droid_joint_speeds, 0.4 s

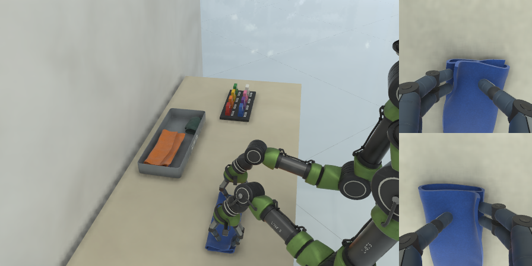R joints -2 7 96 11 -63 163, 574 -185 42, 1 0 -100, -96 -29 -1, 37, tips 0 -27 145, 12 26 147, -12 26 147. L joints -29 8 94 -26 -71 -138, 531 25 42, 1 0 -100, 98 20 1, 36, tips 0 27 145, 12 -26 147, -12 -26 147. Torso joints 658. Base. Camera 219 858 1080, 36 -75 -55, -91 -41 -4

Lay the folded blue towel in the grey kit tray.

[0.04, -0.24, 0.22, 0.07, 0.26, -0.02, 0.71, 0.000, 0.000, 0.000, 0.000, 0.000, 0.000, 0.000, 0.000, 0.000, -0.15, -0.16, 0.15, -0.26, 0.10, 0.21, 0.71, 0.000, 0.000, 0.000, 0.000, 0.000, 0.000, 0.000, 0.000, 0.000, 0.000, 0.000, 0.000, 0.000]
